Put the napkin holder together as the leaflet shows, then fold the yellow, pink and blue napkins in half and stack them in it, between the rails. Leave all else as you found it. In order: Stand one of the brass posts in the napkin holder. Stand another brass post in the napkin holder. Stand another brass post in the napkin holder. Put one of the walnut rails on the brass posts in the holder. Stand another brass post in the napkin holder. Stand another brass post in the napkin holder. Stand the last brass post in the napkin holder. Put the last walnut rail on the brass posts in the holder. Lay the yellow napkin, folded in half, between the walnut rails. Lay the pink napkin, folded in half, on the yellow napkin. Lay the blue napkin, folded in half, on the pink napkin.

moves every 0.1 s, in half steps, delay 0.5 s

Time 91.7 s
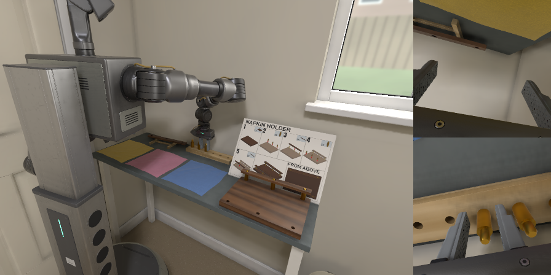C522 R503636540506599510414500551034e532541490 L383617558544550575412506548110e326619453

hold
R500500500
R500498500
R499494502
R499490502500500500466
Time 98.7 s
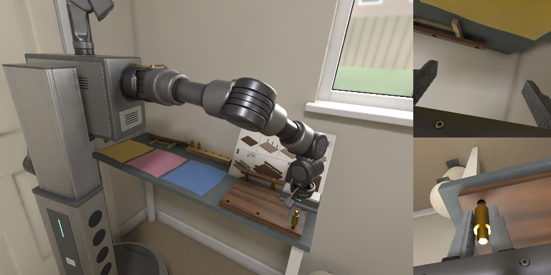C522 R580632392507599510415500553018e526528370 L383617558544550575412506548110e326618453

R500516500
R500518500
R500520500
R500522500
R500524500501498503500
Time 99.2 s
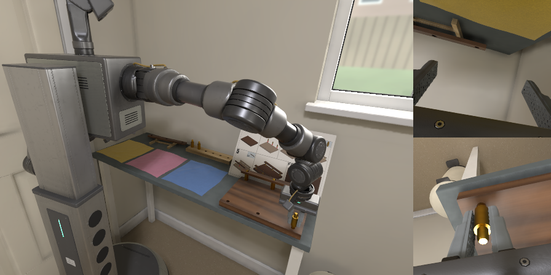C522 R580634392507599510415501553018e526529371 L383617558544550575412506548110e326618453

hold
R503502499500500500500
hold
hold
hold
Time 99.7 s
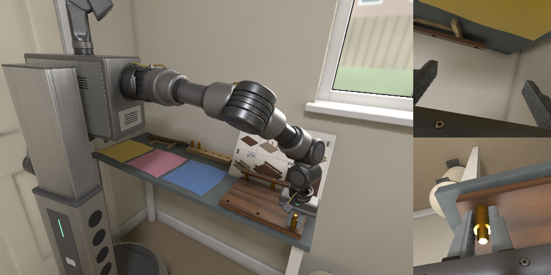C522 R579636392507599510415501553018e527530371 L383617558544550575412506548110e326618453

hold
hold
R502500501
R502496501
hold
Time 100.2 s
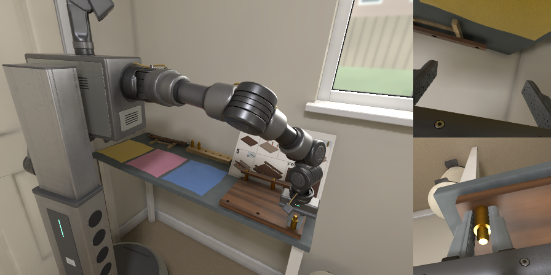C522 R580636392506599511415500552018e527530371 L383617558544550575412506548110e326618453

hold
hold
hold
hold
R500498500500500500500
hold
